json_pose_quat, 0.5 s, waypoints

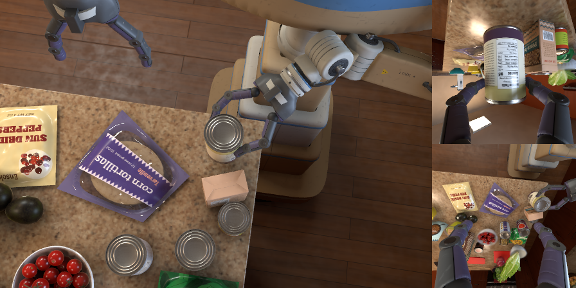R 284 -345 359, 17 6 -98, -5 100 5, 114, tips 0 -66 147, 0 64 148. L 306 -148 128, 60 -68 -42, 75 67 -1, 65, tips 0 44 146, 0 -38 146. Camera 561 -140 1000, -25 -3 -97, -15 99 1
{"right": {"position": [0.284, -0.345, 0.359], "rotation": [0.087, -0.024, 0.996, 0.026], "gripper": 0.114, "thumb": [0.000, -0.066, 0.147], "index": [0.000, 0.064, 0.148]}, "left": {"position": [0.306, -0.148, 0.128], "rotation": [0.489, 0.343, 0.771, -0.222], "gripper": 0.065, "thumb": [0.000, 0.044, 0.146], "index": [0.000, -0.038, 0.146]}}

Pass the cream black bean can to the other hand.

{"right": {"position": [0.373, -0.360, 0.310], "rotation": [0.286, -0.076, 0.952, 0.075], "gripper": 0.121, "thumb": [0.000, -0.069, 0.146], "index": [0.000, 0.068, 0.146]}, "left": {"position": [0.335, -0.161, 0.215], "rotation": [0.468, 0.419, 0.731, -0.268], "gripper": 0.050, "thumb": [0.000, 0.009, 0.137], "index": [0.000, 0.012, 0.125]}}
